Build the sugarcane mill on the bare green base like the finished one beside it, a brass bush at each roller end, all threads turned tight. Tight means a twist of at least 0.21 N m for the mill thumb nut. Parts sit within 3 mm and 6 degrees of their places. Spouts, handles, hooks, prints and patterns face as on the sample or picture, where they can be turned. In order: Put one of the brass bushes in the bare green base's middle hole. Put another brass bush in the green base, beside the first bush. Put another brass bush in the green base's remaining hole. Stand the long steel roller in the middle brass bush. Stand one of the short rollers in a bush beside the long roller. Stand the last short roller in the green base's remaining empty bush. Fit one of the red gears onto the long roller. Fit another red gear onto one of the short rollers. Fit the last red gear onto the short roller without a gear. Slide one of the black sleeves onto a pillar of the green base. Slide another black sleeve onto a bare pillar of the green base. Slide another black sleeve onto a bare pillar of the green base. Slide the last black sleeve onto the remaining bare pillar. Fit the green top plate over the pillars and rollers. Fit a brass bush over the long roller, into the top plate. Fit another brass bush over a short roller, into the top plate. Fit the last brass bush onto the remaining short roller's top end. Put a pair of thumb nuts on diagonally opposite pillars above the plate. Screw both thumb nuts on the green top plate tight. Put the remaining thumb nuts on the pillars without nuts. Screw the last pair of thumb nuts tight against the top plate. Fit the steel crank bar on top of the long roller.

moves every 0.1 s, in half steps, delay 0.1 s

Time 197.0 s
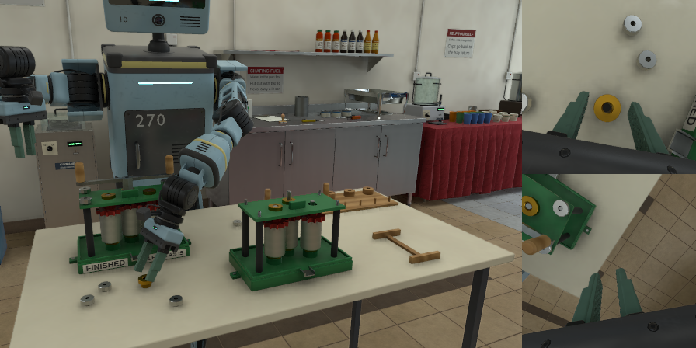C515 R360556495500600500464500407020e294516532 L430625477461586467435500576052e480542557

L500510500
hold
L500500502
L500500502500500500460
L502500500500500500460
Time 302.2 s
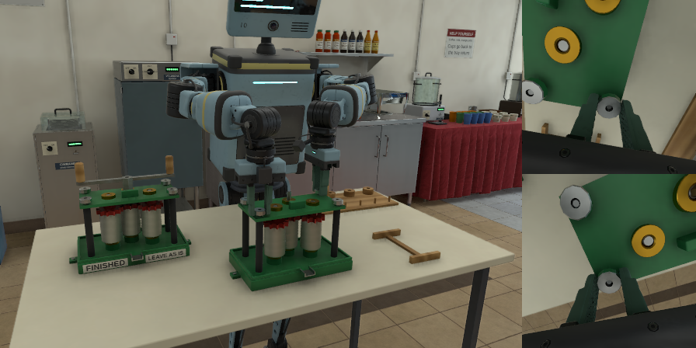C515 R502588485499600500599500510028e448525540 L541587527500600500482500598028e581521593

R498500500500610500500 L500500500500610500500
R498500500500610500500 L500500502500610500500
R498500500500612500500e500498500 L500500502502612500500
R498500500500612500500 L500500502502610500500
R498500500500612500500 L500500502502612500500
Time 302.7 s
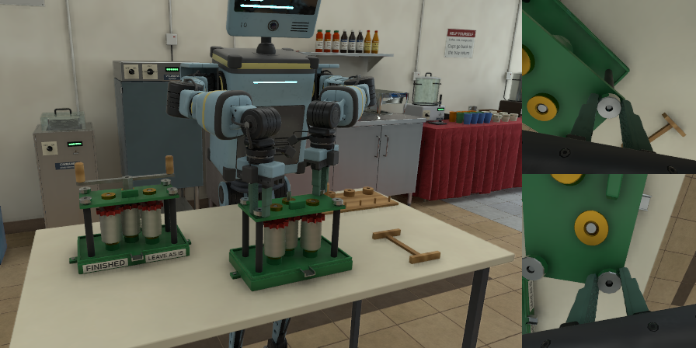C515 R502588485500600500559500419028e448524540 L541587527500600500576500565028e581522593

R498500500500612500500e498496500 L500500502502612500500
R496500499500612500500 L502500502502612500500
R496500501500610502500 L502500502502610500500
R496500501500610502500 L502500502502610500500
R498500502500610500500e500494500 L502500502500610500500
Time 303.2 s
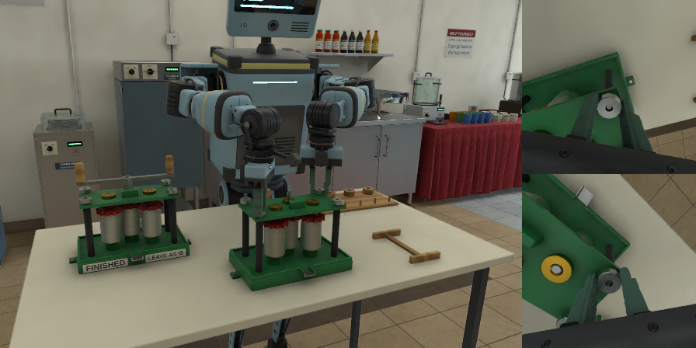C515 R502588485500600500460500408028e448524540 L541587527500600501594500467028e581523593

R498500502500612500500 L502500502500612502500
R498500502502610500500 L502500502502610502500
R497500504502612500500 L502500502502610500500
R497500504500610500500e500494500 L502500502502610500500
R497500504500612500500 L502500502502612500500
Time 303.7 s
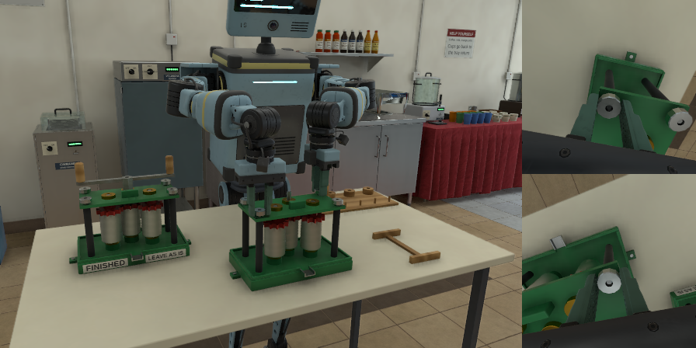C515 R502588485500600500401500489028e448523541 L541587527500600500518500402028e581524593

R499500504502612500500 L504500501502610500500
R499500504502610500500 L504500501502610500500
R499500504502610500500e498494498 L502500500502610500500
R499500504500612500500 L502500500500610500500
R500500502500610500500 L502500500500610500500
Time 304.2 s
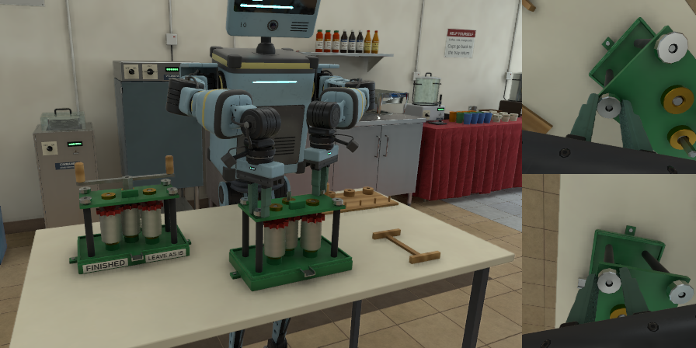C515 R502588485499600500441500581028e449523540 L541587527499600501424500435028e581525593

R500500502500586498500 L502500500500586500500
R500500502500542498500 L502500500500542500500
hold
hold
R502500502500498500510 L502500500500500500510
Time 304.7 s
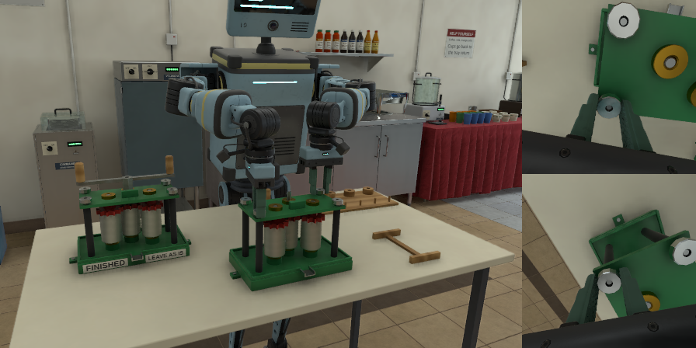C515 R501588485500600500477500597028e448523540 L541587527500600500405500469028e581525593

R500500502500498500509 L502500500500500500509
R500500500
hold
R500500500500492500500 L498500500500492500500
R500500500500456500500e506494501 L500500500500460500500
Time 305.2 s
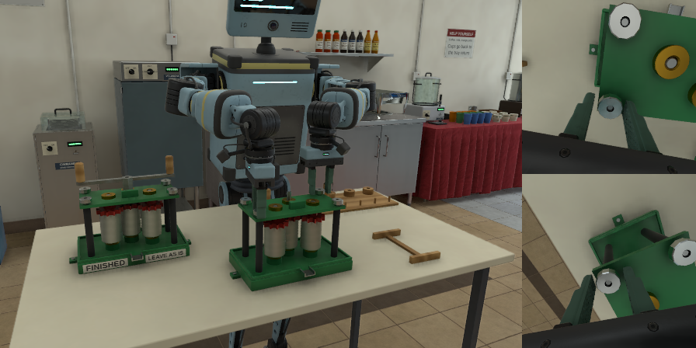C515 R501588485500600500474500597037e448523540 L541587527500600501406500467037e582525593

R500500500500418500500 L500500500500428500500
R502498500500402500500 L500500500500412500500
R500504502502396502500 L498504502500408500500
R500500498500394500500 L498500500500408498500
R500500498500398500500e498496498 L500498498500408498500
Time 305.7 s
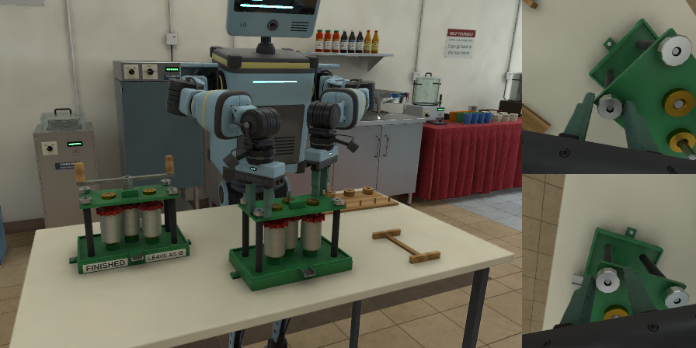C515 R502588485500600500409500541037e449524541 L541587527500600501457501410037e581525593

R500500502500398500500 L500500500500408500500
R500500500500396500500 L500500500498408500500
R500496498500396500500 L500496500498408500500
R500500500500396500500e504500503 L500500500500408500500e498492502
R500502502500396500500 L502502500500408500500
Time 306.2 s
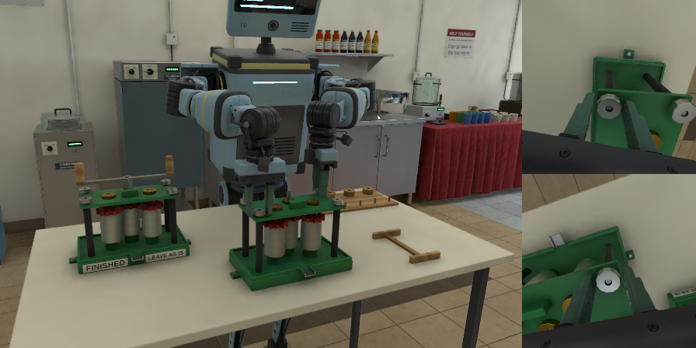C515 R502588485500600500415500448037e448524540 L541587527500600501541501409037e581524593

R500500500500396500500 L500498500500408498500
R500504502500396500500 L500502502500408500500
R500500500500396500500e500496500 L498502500500408500500
R500498500500396500500 L500500498500408500500
R500498498500396500500 L500500500500406498500
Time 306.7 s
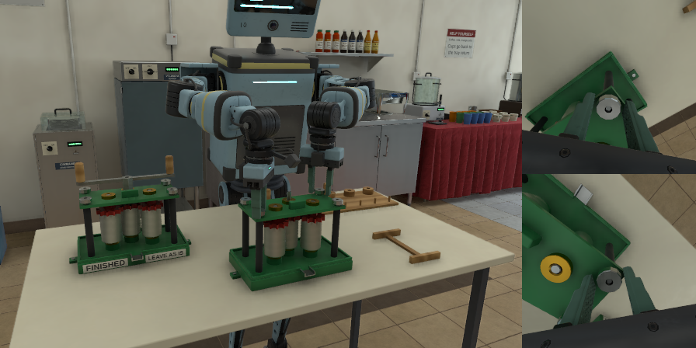C515 R502588485500600500496500400037e448524540 L541587527499600501596501473037e581523593

R500502500500396500500 L500500500500408498500
R500500500498396500500e498498498 L500500500498408500500
R500500500500396500500 L500500500498408500500
R500498500500396500500 L500500500500408500500
R500500500500396500500 L500498500500408500500
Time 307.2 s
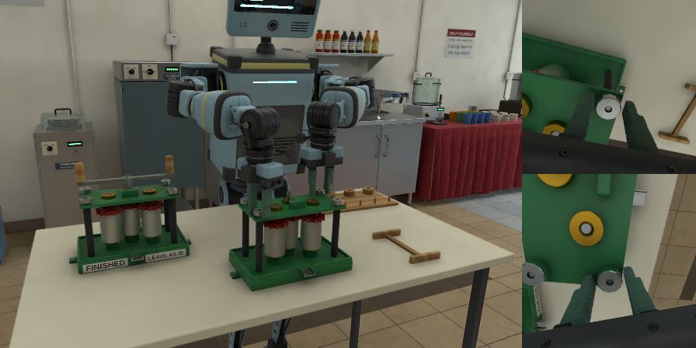C515 R502588485500600500581500441037e448525540 L541587527499600500583500556037e581523593

R500500500500396500500e498496500 L500498500500408498500
R500502500500398500500 L500500500500408498500
R500500500500404500500 L500500500500414500500
R500498500498440500500 L500498500500446500500
R500500500498480500500
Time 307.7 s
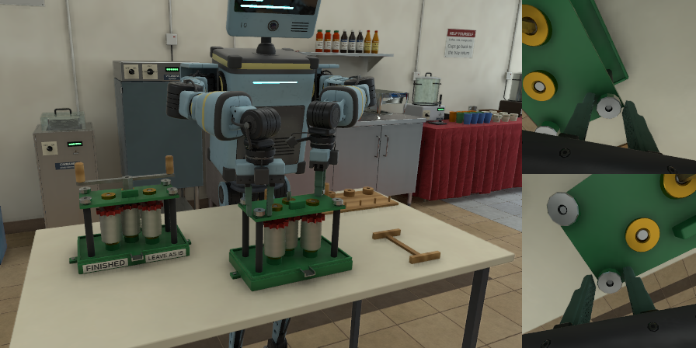C515 R502588485500600500598500521037e448525540 L541587527500600501522499598037e581522593

R500502500500496500500
R500500500500500500463 L500502500500500500463
hold
hold
hold
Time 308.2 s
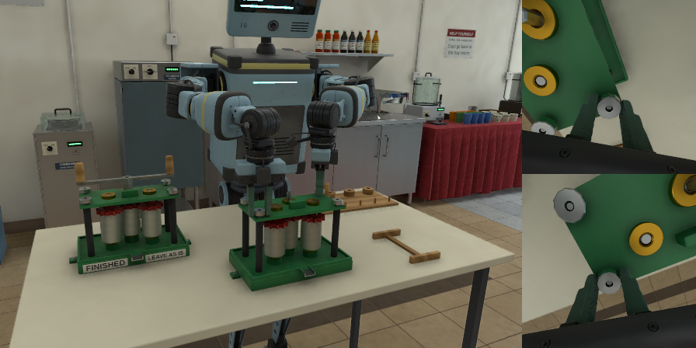C515 R502588485500600500597500523029e448525540 L541587527500600501520499598029e581522593

R498500498500508500500 L500500500500508500500
R498500498500544500500 L500500500500540500500
R498500498500582500500e504494501 L500500502500572500500
R498500498500598500500 L500500502500586500500
R498500498500602500500 L500500502502590500500
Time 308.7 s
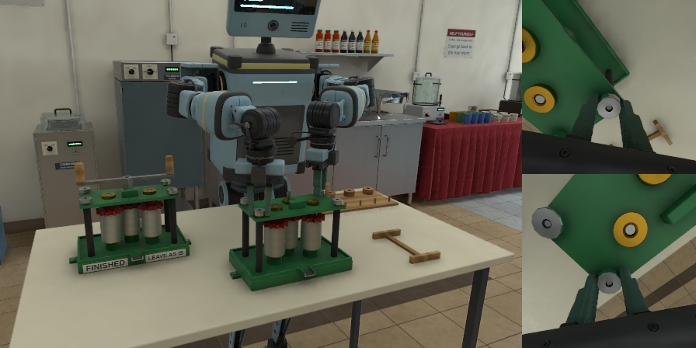C515 R502588485500600500596500474028e448525540 L541587527500600500561500579028e581522593

R498500500500604500500 L500500502502592500500
R498500500500604500500e500496500 L502500502502592500500
R498500500500604500500 L502500502502592500500
R496500499500604500500 L502500502502592500500
R496500499500606500500 L502500502502592500500
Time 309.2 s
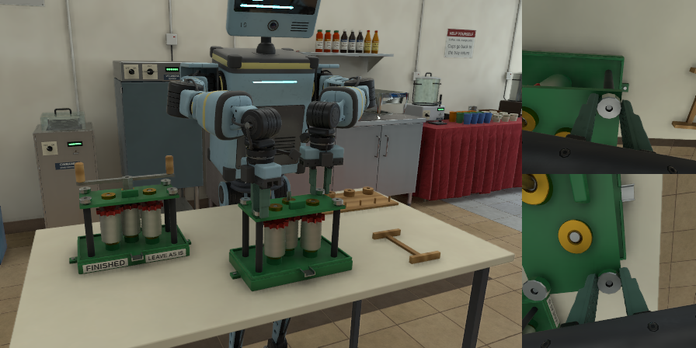C515 R502588485500600500533500406028e449525540 L541587527500600500600500505028e581523593

R496500501500604500500e498494500 L502500502502592500500
R496500501500604500500 L502500502500592502500
R496500501500604500500 L502500502500590502500
R496500501500604500500 L502502502502590500500
R495500503502604500500e500494500 L502502502502592500500
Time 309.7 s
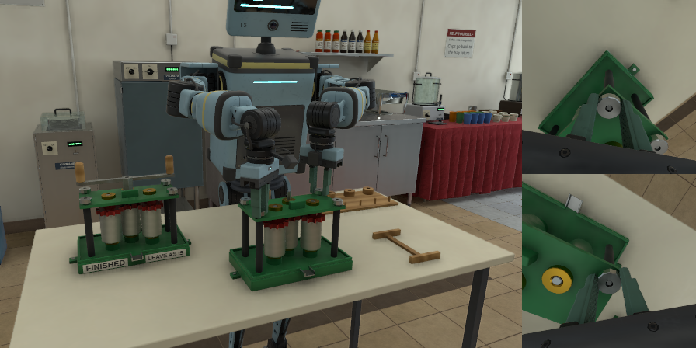C515 R502588485500600500441500419028e448525541 L541587527500600500569500427028e581524593

R497500504502604500500 L502502502502592500500
R497500504502602500500 L502502502502590500500
R497500504502602500500 L502502502502590500500
R497500504502604500500e498496498 L502502500502592500500
R499500504502604500500 L502502500502592500500
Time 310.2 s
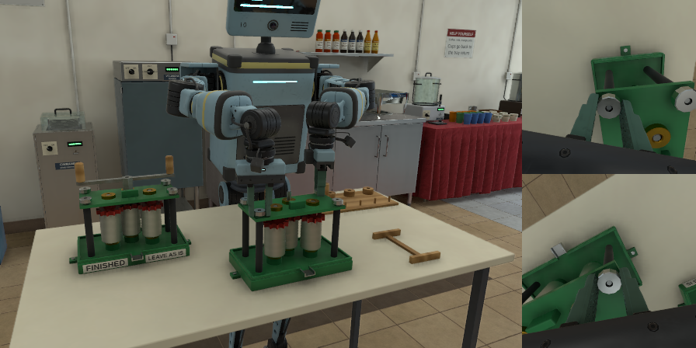C515 R502588485500600499400500502028e449524541 L541587527500600500489500401028e581525593

R499500504502598500500 L502502500502584500500
R499500504502560498500 L502502500502552500500
R499500504502522498500 L502500500500520500500
hold
hold
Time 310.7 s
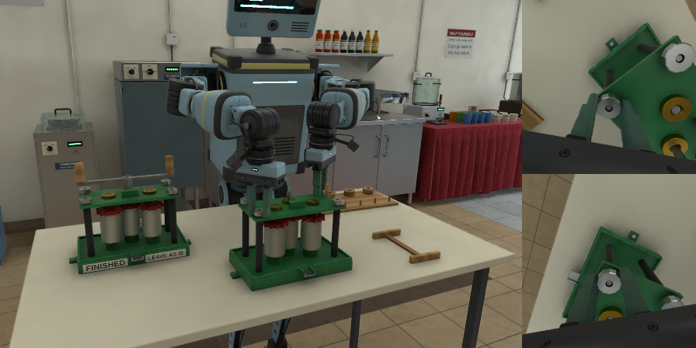C515 R502588485500600500411500546028e448524540 L541587527500600501451500413028e581525593

R499500504500534500500 L502502500500532500500
R499500504500568500500e502494500 L502502500500564500500
R500500502502580500500 L502502500500578500500
R500500500502580500500 L502502502500580500500
R500500502500580500500 L500502502502580500500
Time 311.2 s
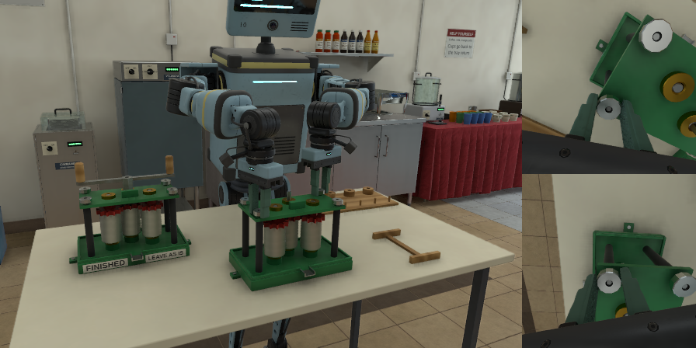C515 R502588485500600500447500585029e449523541 L541587527499600500414500449030e581525593

R500500502500574500500 L502500502502574500500
R498500502500546500500 L502500502500546500500
hold
R500500502
hold
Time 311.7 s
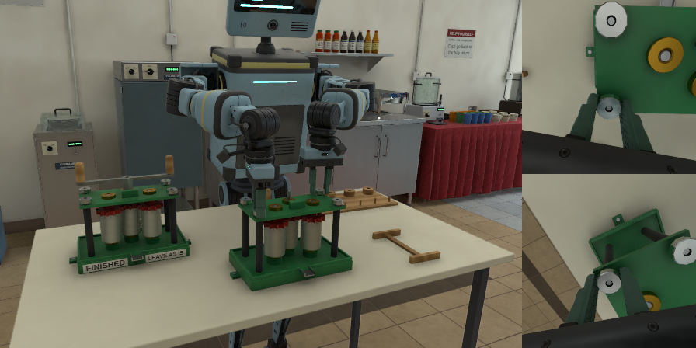C515 R501588485500600500479500598029e448523541 L541587527499600500402499481029e581525593

R500500502500502500511 L502500500500502498512
hold
hold
hold
R502498498 L498498500
R502482500500498500500e502484498 L500482500
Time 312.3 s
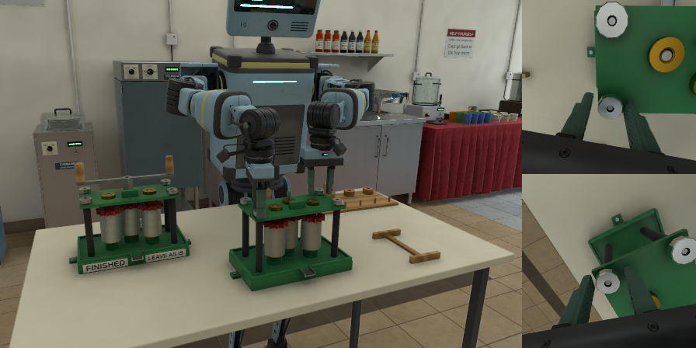C515 R501588485500600500480500598040e448523541 L541587527500600501402500482041e581525593

R502464502500496500500e498474500 L503462505
R503452513500486500500e490472500 L522450523
R507454528500474500500 L541448541
R513462546500462500500 L558454555
R516474560500454500500 L566462565
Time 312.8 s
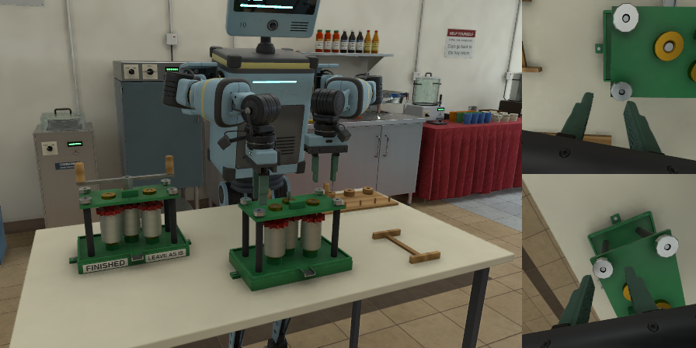C515 R503578489500600500466500594040e444517541 L547576533500600500402500482041e594518598

R518488571502450502500 L571470572
R518496571502448500506 L571474572e588478557
R518502571500448500500 L573474572
R518508571500450500500e485494501 L573478572
R520510571502450500500e491494502 L573480572
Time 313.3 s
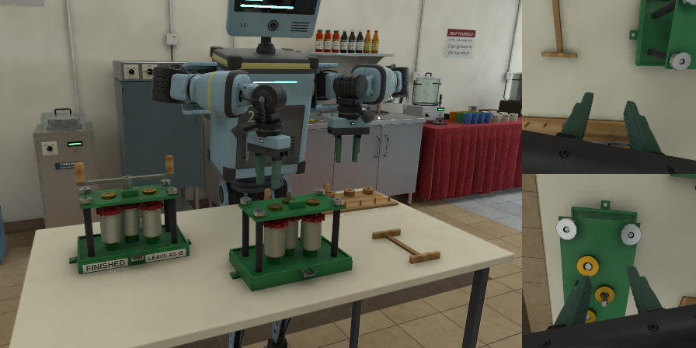C515 R508576508500600499426500567046e437515541 L567568553500600500402500482041e619513614

R520514571502450500500 L573482572
R520516571500450500500 L573482572
R518516571500450500500 L573484572
R518518571502450500500 L573484574
R519520569502450500500 L573484574
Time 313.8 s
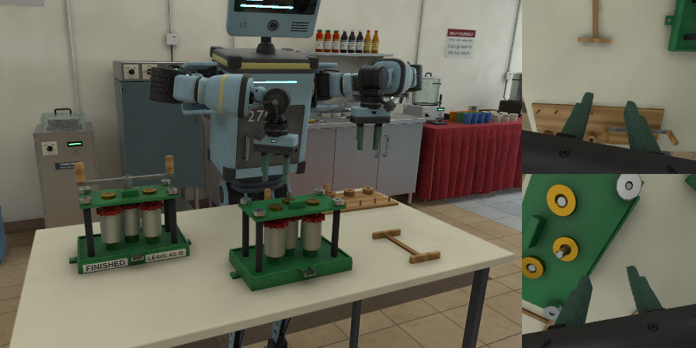C515 R513580528500600500403500525046e437516541 L587563572500600500402500482041e635512636

R519520569500448500500e513504498 L575484572e538498594
R519520569500450500500e517502497 L573484570e532498592
R518520571502450500500e521506498 L573484572e526502595
R518522571502450500500e525510497 L571486572
R521520570500450500500e529508500 L570482569
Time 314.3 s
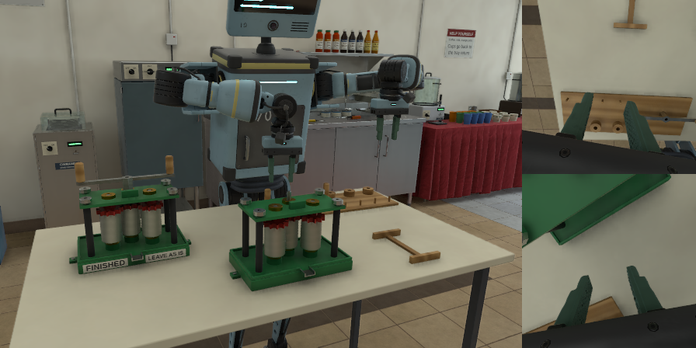C515 R518585547500600500403500477046e442518541 L607559592500600500402500482041e644513663

R519526569500450500500e533512499 L568486567
R519522569500450500500e535510499 L560484557
R518526571502450500500e539514500 L548492546
R519524567500450500500 L534492533
R519524569500450500500 L524494523
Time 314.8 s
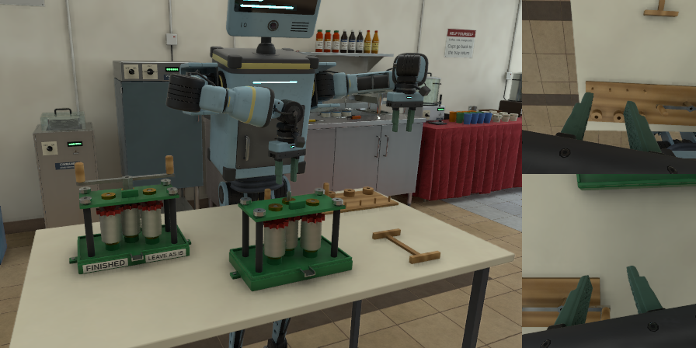C515 R523591567500600500425500434046e453521541 L623555608500600500402500482041e644516681

R519526569500450500500 L512498511
R519526569500450500500 L504500503
R519526569502450500500
R519526569502450500500e556512514
R519528569500450500500
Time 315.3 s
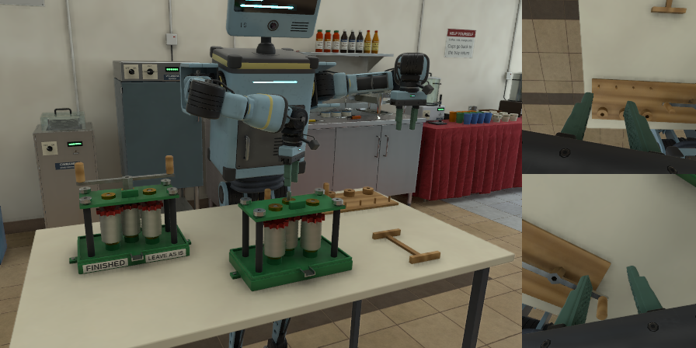C515 R528598586500600501464501407046e467526543 L625555610500600501402500482041e644516683

R519530569500448498500
R519532567500450500500
R517534567500450500500
R516536562500452500500
R515538556500456500500
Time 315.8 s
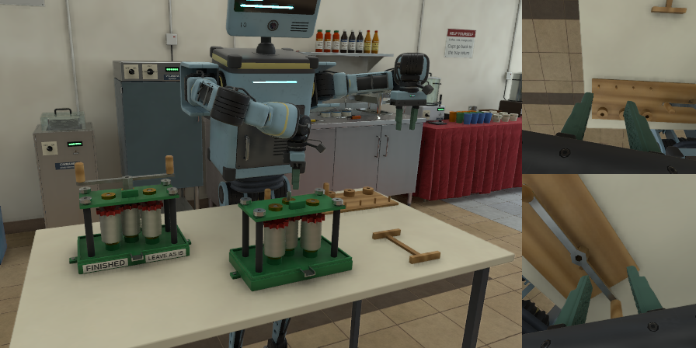C515 R533607605500600501512501401046e484532550 L625555610500600501402500482041e644516683

R514536544500466498500
R508534532500474500500
R505530517500484500500e518510514
R501526506500492500500e509508506
R500514500
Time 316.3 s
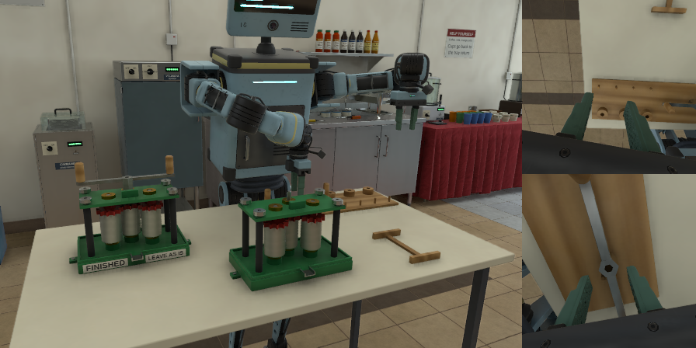C515 R535616614500600501537500407046e491536555 L625555610500600501402500482041e644516683

hold
hold
hold
R500512500502500500500
R502526500
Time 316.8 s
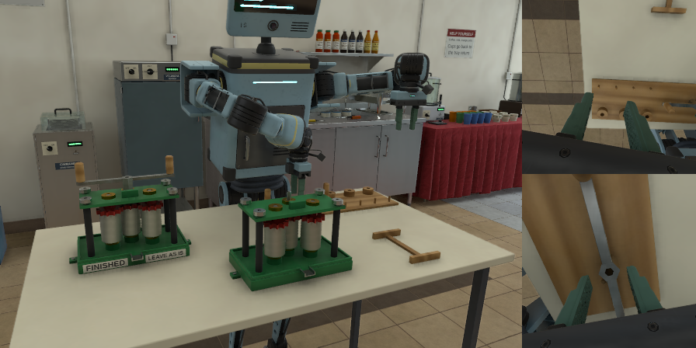C515 R535617614500600501537500407046e491537555 L625555610500600501402500482041e644516683

R502532500
R500532500
R500528500500498498500
R500520500
R500510500500500500500
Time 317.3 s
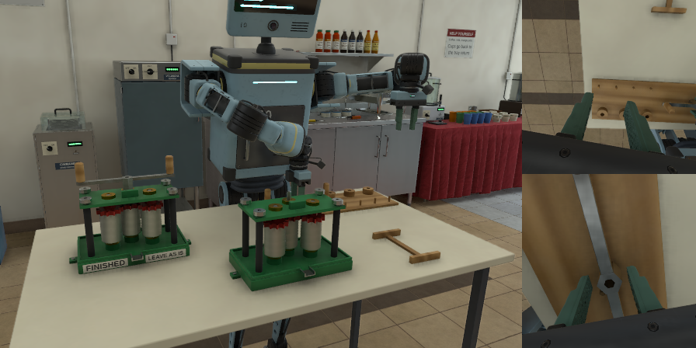C515 R535625614501600502538501407046e491542556 L625555610500600501402500482041e644516683

hold
hold
R500498500500500500460
R500498500500500500460
R500500500500500500460
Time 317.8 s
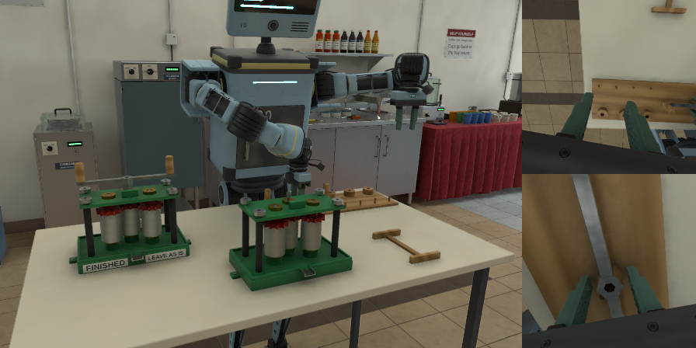C515 R535626614501600501538501407036e491543556 L625555610500600501402500482041e644516683

R500500500500500500470
hold
hold
R500482500
R498460498
R497436483
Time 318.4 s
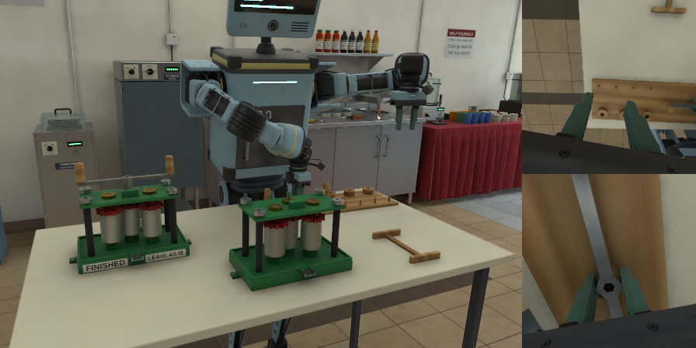C515 R535624614501600501538501407030e491540555 L625555610500600501402500482041e644516683

R495424466e475442474
R493426443e458438467
R491432425e442444464
R487440414e433450466
R486444409500498500500e430452471
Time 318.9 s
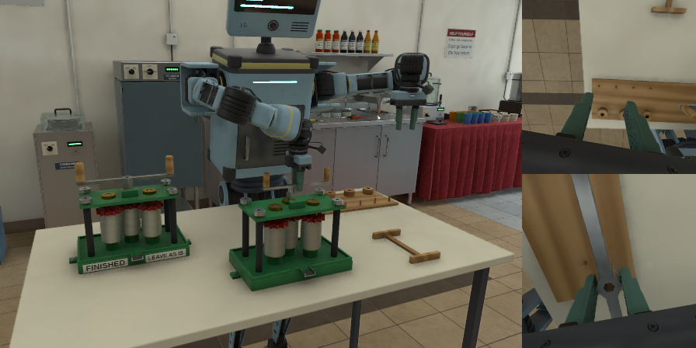C515 R533605600501600501538501407030e478525547 L625555610500600501402500482041e644516683

R486446407e431458476
R487450405e435464481
R489452406e438470485
R487452405e443470490
R486454407500498500500e448474495
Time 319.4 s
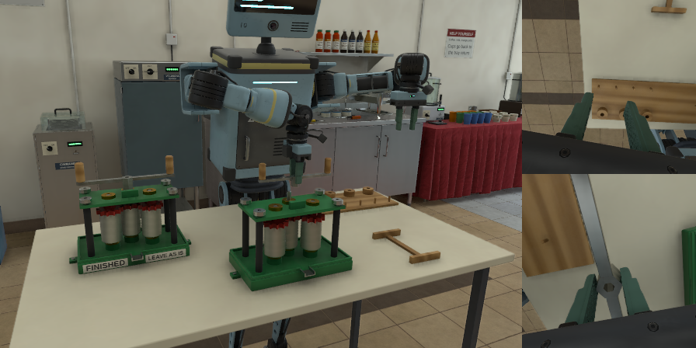C515 R530592574501600501539501408030e460516542 L625555610500600501402500482041e644516683

R487454405e454480497
R487454405e460480498
R485458405e467486499
R487456403498500500500e473486501
R487458403e481486502
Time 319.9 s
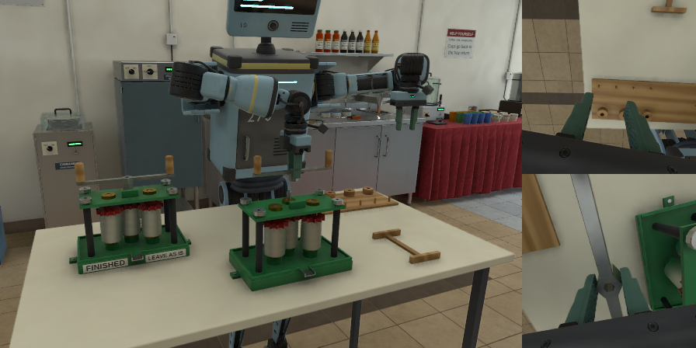C515 R526580548500600501540501408030e449511541 L625555610500600501402500482041e644516683

R485464401e488492500
R487464401498498500500e496492501
R485470403e504496501
R488476408e510498502
R489496422e515506499
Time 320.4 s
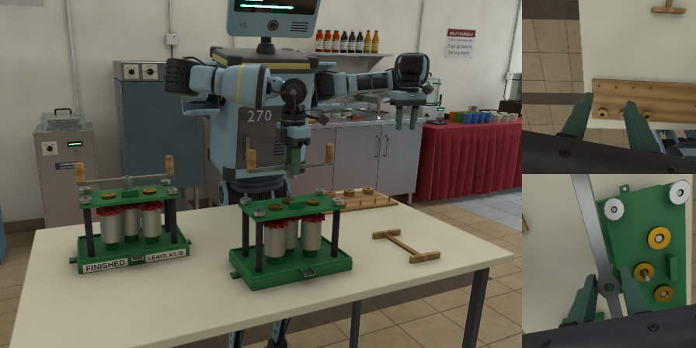C515 R522571520500600501541500409030e448510542 L625555610500600501402500482041e644516683

R493512443e515512499
R496524471e509514498
R500524490e504512499
R500518500e502508498
hold
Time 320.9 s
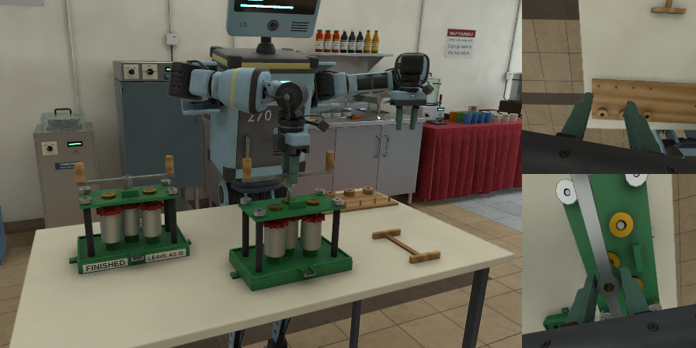C515 R521576510500600500541500409030e450513541 L625555610500600501402500482041e644516683

hold
R500498502
hold
R500502502502498500500
R500506502
R502510502
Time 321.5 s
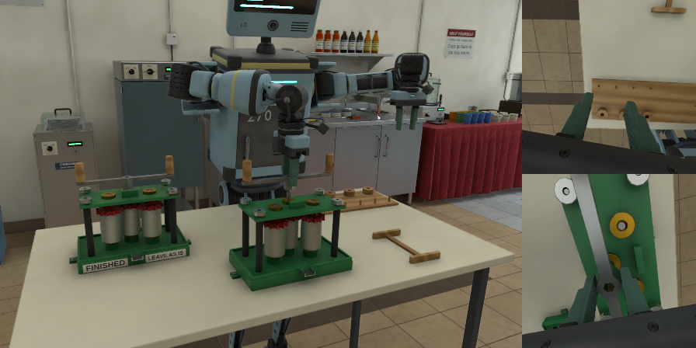C515 R521576510500600501542501409030e450514541 L625555610500600501402500482041e644516683

R500512500
R500512500
R500510500
R500512502
R500514500
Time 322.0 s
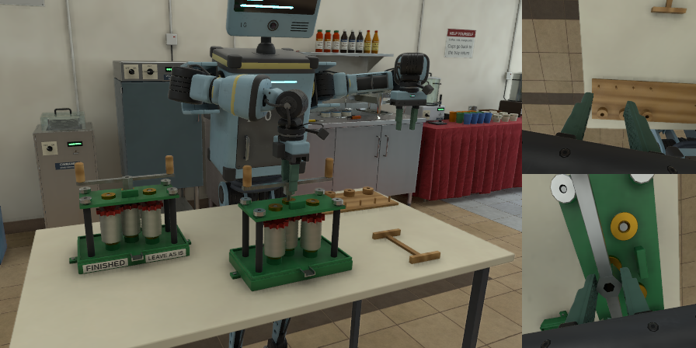C515 R521580510500600501542501409030e450516541 L625555610500600501402500482041e644516683

R500516500
R500514502
R500508502
hold
hold
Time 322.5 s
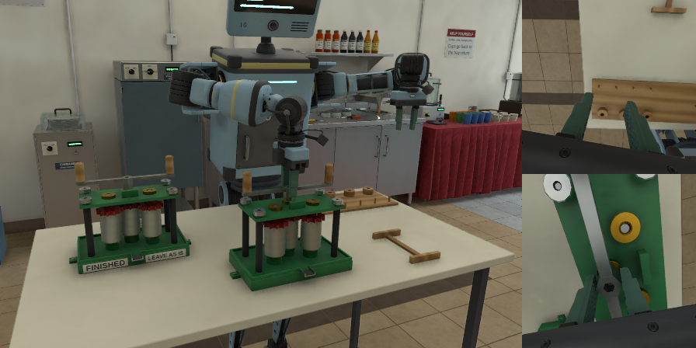C515 R521583510500600501542501409030e451517541 L625555610500600501402500482041e644516683

hold
R500504500500500502512
hold
hold
hold
R500494500
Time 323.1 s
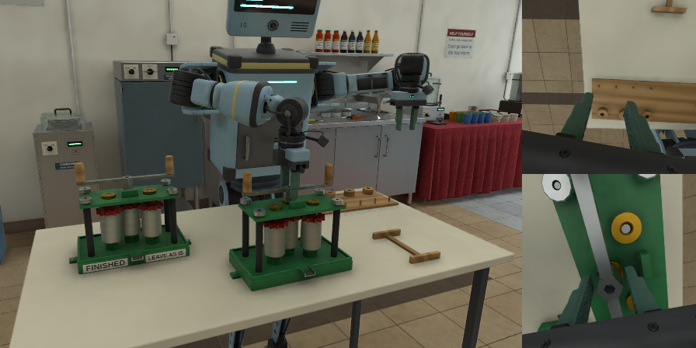C515 R521584510499600501542501409042e451518541 L625555610500600501402500482041e644516683

R500480500
R498462502
R489446504
R476440507e471464502
R448444514e442462504
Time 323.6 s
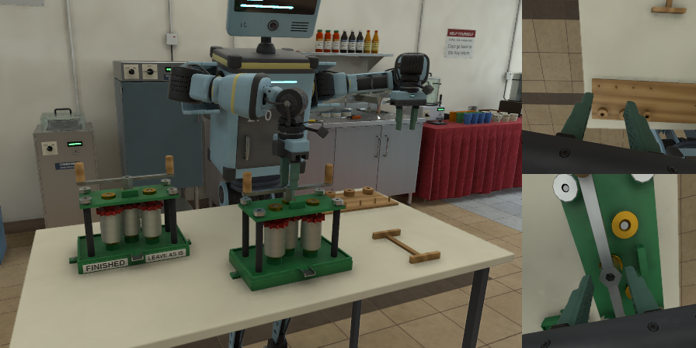C515 R519575511499600500542501409042e448512541 L625555610500600501402500482041e644516683

R424452523
R411462527
R408472528
R406480530
R406482530
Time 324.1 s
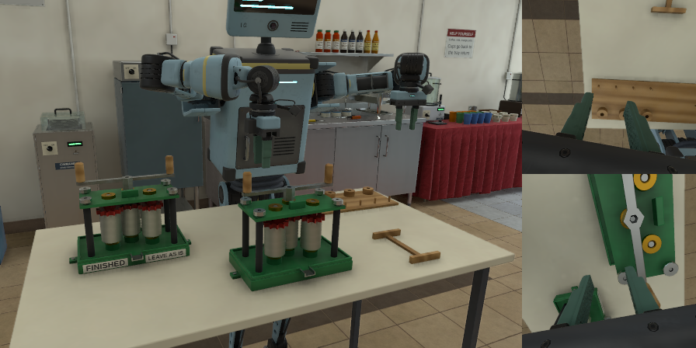C515 R498564517499600500542500409042e423508545 L625555610500600501402500482041e644516683

R404484529e407498536
R407486528e410500541
R406486530e413506546
R406490530502500500500e414516550
R408486528e419514555
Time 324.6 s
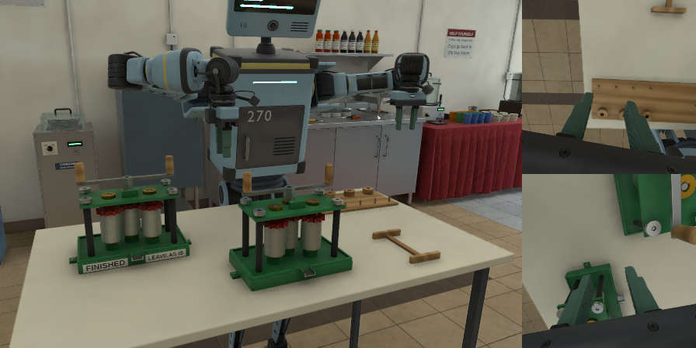C515 R471560525499600500542500409042e398509557 L625555610500600501402500482041e644516683

R413490527
R424488521500500500500
R439492518
R456494514
R474496509
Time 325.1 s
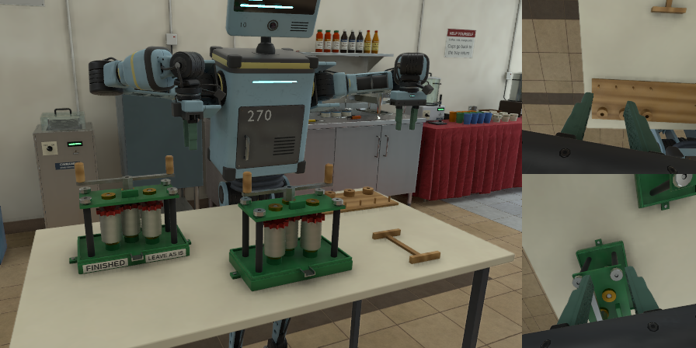C515 R451557531500600500542500409042e383514569 L625555610500600501402500482041e644516683

R487498503
hold
hold
R500500500
hold
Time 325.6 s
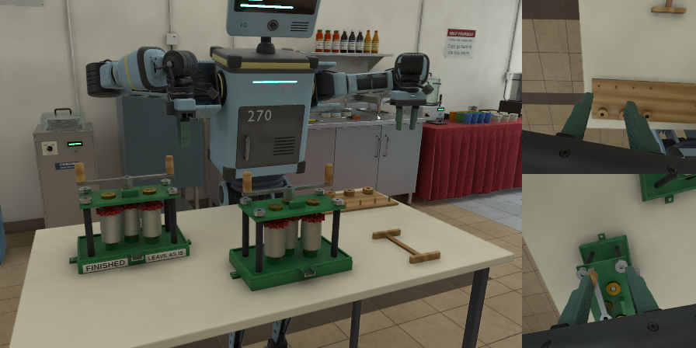C515 R448556532500600500542500409042e382514570 L625555610500600501402500482041e644516683

hold
hold
hold
hold
hold
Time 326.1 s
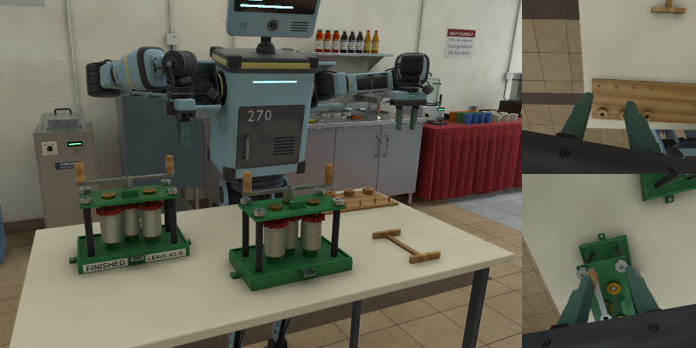C515 R448556532500600500542500409042e382514570 L625555610500600501402500482041e644516683

done
